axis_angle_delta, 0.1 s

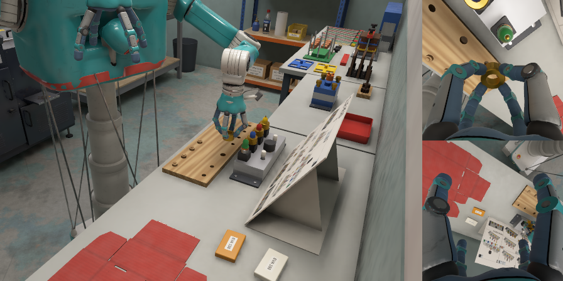R 416 -199 1242, 0 0 -100, 0 100 0, 126, tips 0 -73 123, 72 0 123, 0 72 123, -72 0 123. L 453 148 943, 0 0 -100, 93 36 0, 28, tips 0 21 123, 20 0 123, 0 -20 123, -21 0 122. Base. Camera 1009 -571 1434, -57 65 -50, 73 68 6

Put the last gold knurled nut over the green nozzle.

right position: 0.0 0.0 0.0
left position: 2.1 2.1 1.5; rotation: 0.00 0.00 1.00 28.0; gripper: 1.3; thumb: 0.0 -1.3 -0.6; index: -2.0 0.0 -1.0; middle: 0.0 1.9 -0.9; ring: 1.8 0.0 -0.9
base: 0.0 0.0 0.0
